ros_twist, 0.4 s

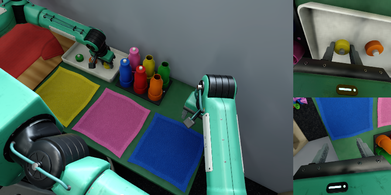R 419 -475 211, 1 2 -100, 0 100 2, 77. L 553 52 18, 21 2 -98, -10 99 0, 40. Base. Camera 76 -476 841, 44 26 -86, 56 -83 4

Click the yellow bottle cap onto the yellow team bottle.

right_twist: {linear: {x: 0.000, y: 0.000, z: 0.000}, angular: {x: 0.00, y: 0.00, z: 0.00}}
right_gripper: {position: 0.078}
left_twist: {linear: {x: -0.001, y: 0.000, z: 0.017}, angular: {x: 0.00, y: 0.00, z: 0.00}}
left_gripper: {position: 0.000}
cmd_vel: {linear: {x: 0.000, y: 0.000}, angular: {z: 0.000}}
